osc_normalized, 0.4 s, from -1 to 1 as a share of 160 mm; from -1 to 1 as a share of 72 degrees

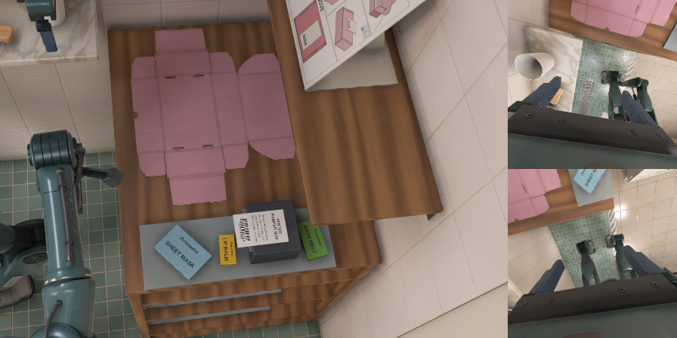R 350 36 1058, 0 0 -100, 0 -100 0, 110. L 325 403 1106, 0 0 -100, 0 -100 0, 110. Base. Camera 495 -404 2156, 16 39 -91, 98 -15 11

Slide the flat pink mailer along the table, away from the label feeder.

[0.000, 0.000, 0.000, 0.000, 0.000, 0.000, -1.00, 0.000, 0.000, 0.000, 0.000, 0.000, 0.000, -1.00, 0.138, 0.142, 0.149]
